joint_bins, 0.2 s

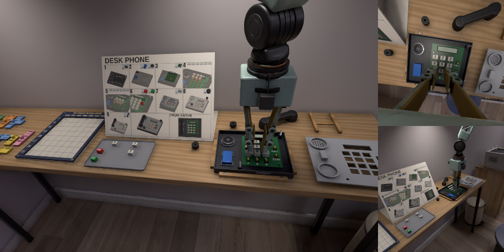R joints 56 44 115 0 21 34, 413 -580 59, 0 0 -100, -100 0 0, 22. Torso joints 158. Camera 480 -83 520, 21 -77 -61, -98 -18 -11

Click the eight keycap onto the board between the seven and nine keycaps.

128 127 129 128 128 128 32 128
